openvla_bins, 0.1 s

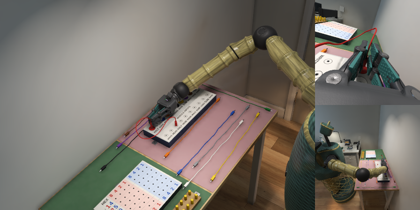R -23 67 1740, -62 61 -50, -77 -36 52, 10. Base. Camera 1270, -9 -76 -65

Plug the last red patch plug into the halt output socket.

129 132 131 128 128 128 0 128 128 128
